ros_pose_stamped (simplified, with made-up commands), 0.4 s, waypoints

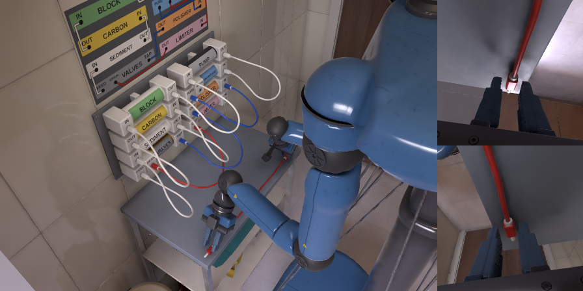R 377 -234 768, 0 -42 -91, 100 1 0, 25. L 378 253 769, 0 52 -86, -100 0 0, 25. Base. Camera -64 728 1831, 45 -56 -70, -81 -59 -5
right_pose: {position: {x: 0.3767, y: -0.2345, z: 0.7680}, orientation: {x: 0.688, y: 0.693, z: -0.153, w: 0.152}}
right_gripper: {position: 0.0248}
left_pose: {position: {x: 0.3784, y: 0.2526, z: 0.7693}, orientation: {x: -0.682, y: 0.680, z: 0.188, w: 0.191}}
left_gripper: {position: 0.0246}
base: {forward: 0.0000, left: 0.0000, turn_left: 0.000}

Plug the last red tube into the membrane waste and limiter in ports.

right_pose: {position: {x: 0.3765, y: -0.2353, z: 0.7572}, orientation: {x: 0.688, y: 0.693, z: -0.153, w: 0.152}}
left_pose: {position: {x: 0.3786, y: 0.2530, z: 0.7587}, orientation: {x: -0.682, y: 0.680, z: 0.188, w: 0.191}}
base: {forward: 0.0000, left: -0.0001, turn_left: 0.000}
